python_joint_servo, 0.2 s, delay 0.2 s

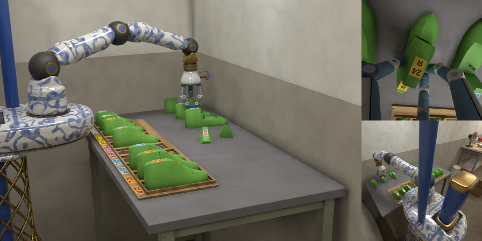R joints -24 68 -31 46 27 71 110, 680 126 916, 0 -5 -100, -32 -95 5, 30, tips 0 -40 147, 10 11 147, -10 11 147. Torso joints 589. Base. Camera -111 -1886 1456, 33 90 -27, 94 -35 -2
arm.servo_j([-0.418, 1.195, -0.533, 0.811, 0.471, 1.236, 1.927])
arm.gripper.move(0.030)
arm.move_thumb(0.000, -0.040, 0.147)
arm.move_index(0.010, 0.011, 0.147)
arm.move_middle(-0.010, 0.011, 0.147)
torso.move(0.589)
base.move(0.000, 0.000, 0.000)

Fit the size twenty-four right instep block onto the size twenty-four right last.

arm.servo_j([-0.425, 1.209, -0.528, 0.839, 0.475, 1.189, 1.923])
arm.gripper.move(0.015)
arm.move_thumb(0.000, -0.021, 0.141)
arm.move_index(0.005, -0.002, 0.142)
arm.move_middle(-0.005, -0.001, 0.142)
